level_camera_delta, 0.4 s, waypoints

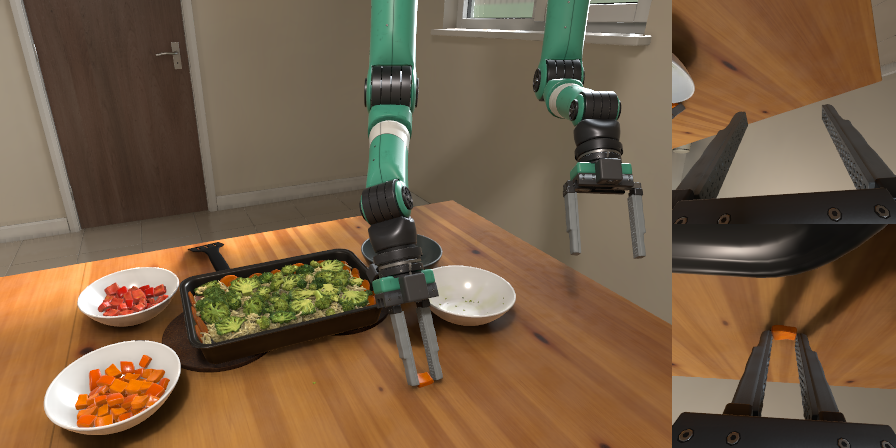R 113 453 514, 18 82 -55, 95 0 32, 24. L 413 336 654, -10 74 -66, 99 0 -15, 80. Base. Camera 468, -1 40 92, 100 2 0

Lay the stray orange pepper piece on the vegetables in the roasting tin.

R499488501499500500494 L500500500 B500500500
